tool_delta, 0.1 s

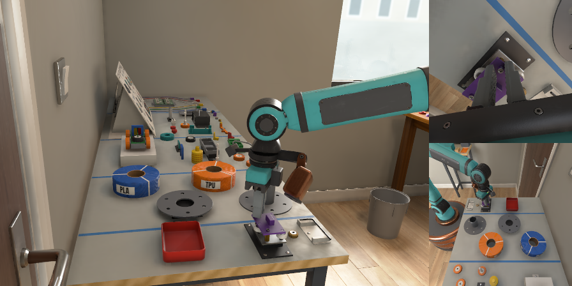R 122 433 782, -1 100 0, 37 0 93, 14. Base. Camera 494, 1 32 95, 100 -4 0

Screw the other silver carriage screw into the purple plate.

R500500500500500512499
